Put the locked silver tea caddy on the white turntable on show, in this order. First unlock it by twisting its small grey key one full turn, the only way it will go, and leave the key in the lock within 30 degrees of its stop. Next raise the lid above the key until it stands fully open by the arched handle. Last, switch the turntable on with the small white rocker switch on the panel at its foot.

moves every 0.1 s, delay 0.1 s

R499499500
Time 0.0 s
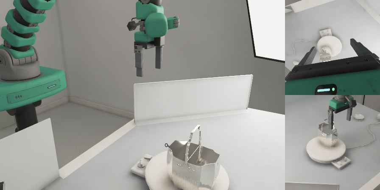C520 R506550437500600500553500585110e454465462

R499499500500498500500
R499501499500495499490
R499505496498489498500
R499509493497482496489
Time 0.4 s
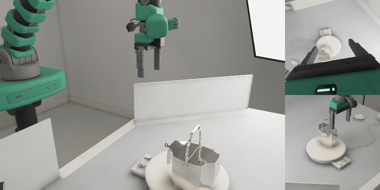C520 R506551436501600499548500588100e454466462

R500514490495474494500
R498519486492467493487
R500520485488463492500
R499521485485461491488
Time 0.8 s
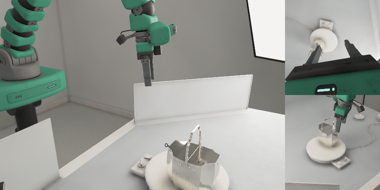C520 R506559431512599492507507600076e451466461

R500521484483461491500
R500520483480462492487
R501521483477463493500
R501520484475464494488
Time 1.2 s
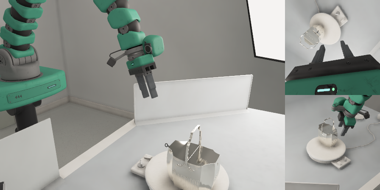C520 R507569423532592478453536581051e445469460

R502519484473465494500
R502519485471467495500
R501517486471472496488e510529518
R500517487473476497500e512534519
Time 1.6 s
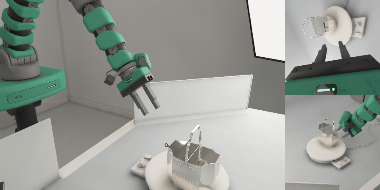C520 R508577417551579465429561535039e444477461

R500514486473479498491e511536515
R500517487468479499500e512544512
R502517484462479499500
R503516483460481499500
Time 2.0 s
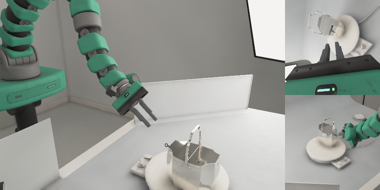C520 R509585411568557454428564473018e449493467

R502516484459483500500
R502516486458485500500
R503514489462489500500e505549478
R502509493473494500500e508527469
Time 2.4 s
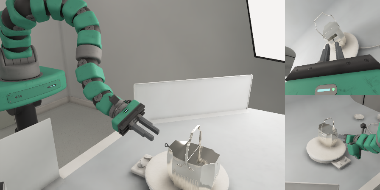C520 R511592404579529446439535429018e451522475

R502508493478496500500e503524477
R502504497487498499500
R501501501494499499500
hold
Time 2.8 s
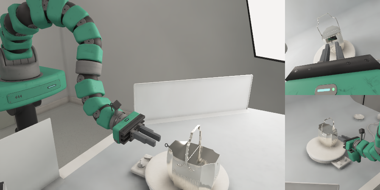C520 R512595402582514444442515420018e453531466

hold
R500498500
hold
hold
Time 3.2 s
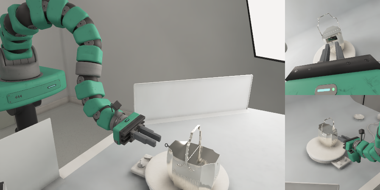C520 R512595402582514444443514419018e453532466

hold
hold
R499497501
hold
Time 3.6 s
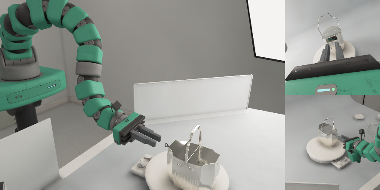C520 R512595402582514444443514419018e453532466

hold
hold
R507500496
R514502493
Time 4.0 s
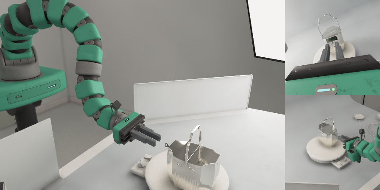C520 R512594402582514444443514419018e453532466

R515502491
R514501492
R510501494500499501500
R504501497
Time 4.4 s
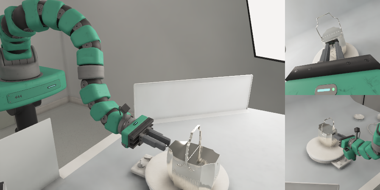C520 R519595398582513444442514420018e453533460

hold
hold
hold
R499498501500500500495
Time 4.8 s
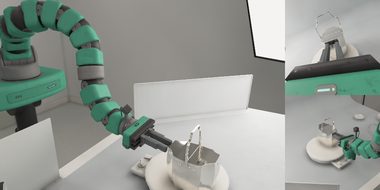C520 R520596397582514444443514419018e453533458

hold
R500499501500500500496
R500499500
R500498500500500500497
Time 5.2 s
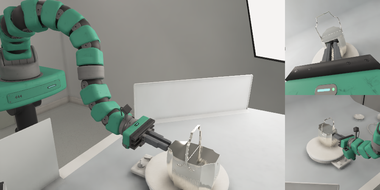C520 R520596397582514444443514419008e453533458

R499498500
R499498500501500499497
R499498500506501495500
R499498500513502491500
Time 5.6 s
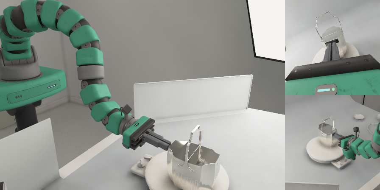C520 R520596397582514445443514419002e453533458

R499499501525505483505
R499499501536507476500
R500499501540507473500
R500499500540507473500
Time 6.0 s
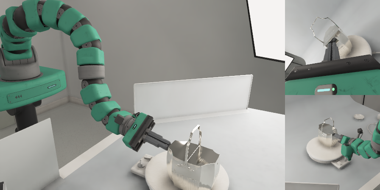C520 R520596397582514444449563442002e453532458

R499499500540507472500
R499499500540507472500
R499499500541507472500
R500499500541507473500
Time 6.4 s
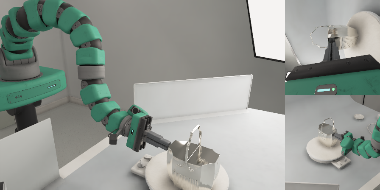C520 R520596397582514445483598499003e454531455

R500499500541507473500
R500499500542508472500
R500499500542508472500
R500499501541507473500
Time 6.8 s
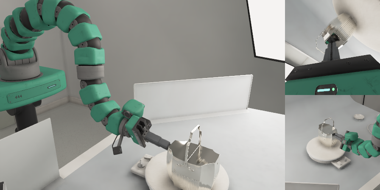C520 R520596397582514444526578558003e455529450

R500499500540507473500
R500499501540507473500
R500499501541507472500
R500499501541507473500
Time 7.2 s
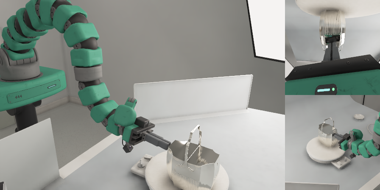C520 R520596397582513445554513583003e453529445

R500499500542507473500
R500499500542507473500
R500499500541508473500
R500499501541508473500
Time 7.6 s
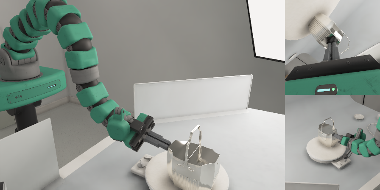C520 R520596397582514445551440562003e449529440

R500499501540507473500
R500499501541507472500
R499499500541507473500
R499498500541507473500
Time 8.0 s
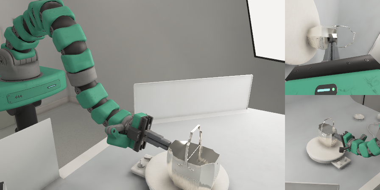C520 R520596397582513444520402505003e445530438

R499498500541507473500
R499499500541507472500
R499499501542507472500
R499499501541507473500
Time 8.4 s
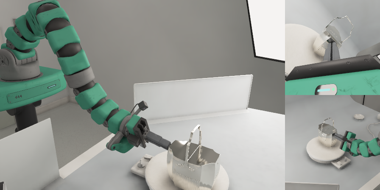C520 R520596397582513444476419446003e441532437

R499499501541507473500
R500499501540506473500
R500499501535505477500
R500499501527505482500
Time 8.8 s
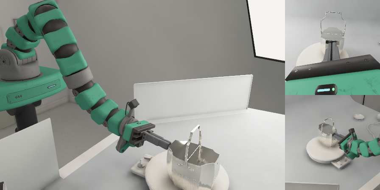C520 R520596397582514444447480417003e438533437

R500499501519503487500
R500499500511501493500
R500499499505501497500
R500498499501501499529
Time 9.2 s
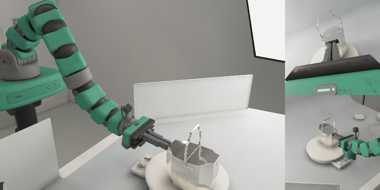C520 R520596397582514445443510418003e438533437

hold
R500498500
hold
hold
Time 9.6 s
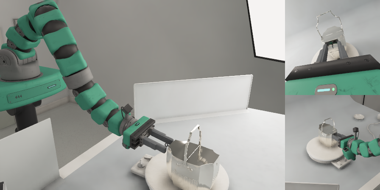C520 R520596397582514444443511419032e438533438

hold
R500498501502501507500
R500499502504502513500
R500499503505501515500
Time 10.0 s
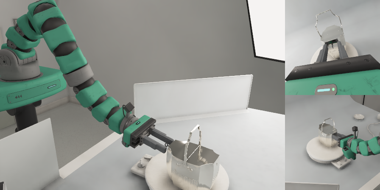C520 R520596397581518444442509419032e438531438

R501500501506500516500
R501500499507499516500
R502498500506498515500
R502496500505499511500
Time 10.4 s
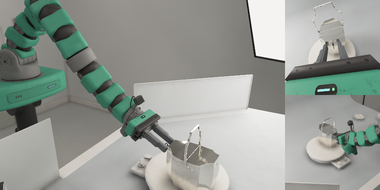C520 R521597397573543447440501420032e438520439

R502494500504500506500
R503492498503500504500
R503491497503500504500
R503490497503500504500
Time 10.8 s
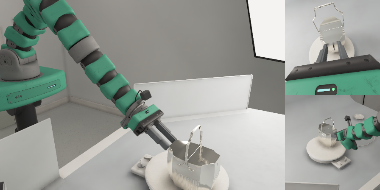C520 R522594397568553450441500419032e440513440

R503489498502500504500
R505487497501500502500
R507487495
R509487493
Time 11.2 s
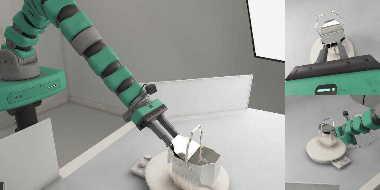C520 R524590396566558452441500419032e442507441

R511487492
R511489491
R511493492
R511494492
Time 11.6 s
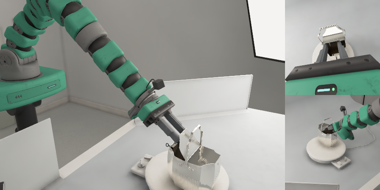C520 R528586392566558452441500419032e446505442

R510495492
R507498495
R506498496
R505496497
